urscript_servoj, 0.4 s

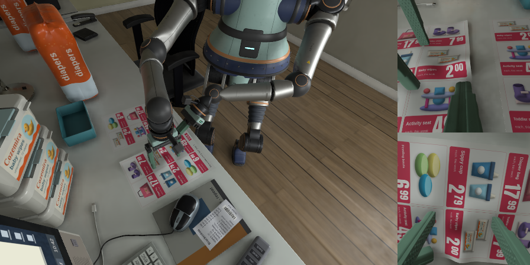R joints 66 22 -58 54 -121 94 -19, 577 -222 28, 0 0 -100, 69 -72 0, 80. L joints 56 -8 -89 70 -165 45 54, 487 -230 15, 57 -56 -60, -71 -71 -1, 0. Torso joints 275. Camera 944 -69 645, -63 -8 -77, -18 98 4
servoj([1.1526, 0.3794, -1.0098, 0.9356, -2.1144, 1.6339, -0.3397]) # right
rq_move(1) # right
servoj([0.9833, -0.1358, -1.5596, 1.2291, -2.8716, 0.7769, 0.9481]) # left
rq_move(255) # left
set_torso([0.275])

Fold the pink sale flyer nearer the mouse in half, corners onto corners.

servoj([1.1536, 0.3799, -1.0095, 0.9369, -2.1138, 1.6361, -0.3391]) # right
rq_move(0) # right
servoj([0.9685, -0.1363, -1.5296, 1.2345, -2.8634, 0.7949, 0.9098]) # left
set_torso([0.274])
